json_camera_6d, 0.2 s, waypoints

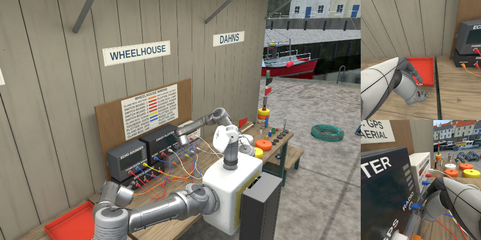R -15 220 2051, -48 55 69, 64 -32 70, 1, tips 17 38 133, 17 62 135, 7 48 67, -11 47 60. L -321 457 1312, 15 68 72, 96 8 -27, 16, tips 15 -28 134, 16 -74 135, 7 -47 80, -11 -44 71. Base. Camera 1168, -3 -92 -38
{"right": {"position": [-0.015, 0.220, 2.051], "rotation": [-0.598, -0.776, 0.201, 0.643, -0.315, 0.698], "gripper": 0.001, "thumb": [0.017, 0.038, 0.133], "index": [0.017, 0.062, 0.135], "middle": [0.007, 0.048, 0.067], "ring": [-0.011, 0.047, 0.060]}, "left": {"position": [-0.321, 0.457, 1.312], "rotation": [0.247, -0.728, 0.639, 0.958, 0.084, -0.275], "gripper": 0.016, "thumb": [0.015, -0.028, 0.134], "index": [0.016, -0.074, 0.135], "middle": [0.007, -0.047, 0.080], "ring": [-0.011, -0.044, 0.071]}, "base": [0.000, 0.000, 0.000]}

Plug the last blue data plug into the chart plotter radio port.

{"right": {"position": [-0.021, 0.218, 2.055], "rotation": [-0.597, -0.777, 0.200, 0.643, -0.314, 0.698], "gripper": 0.000, "thumb": [0.021, 0.075, 0.115], "index": [0.025, 0.027, 0.114], "middle": [0.007, 0.049, 0.068], "ring": [-0.011, 0.047, 0.060]}, "left": {"position": [-0.321, 0.457, 1.312], "rotation": [0.240, -0.729, 0.641, 0.960, 0.081, -0.267], "gripper": 0.016, "thumb": [0.015, -0.028, 0.134], "index": [0.016, -0.074, 0.135], "middle": [0.007, -0.048, 0.080], "ring": [-0.011, -0.044, 0.070]}, "base": [0.000, 0.000, 0.000]}
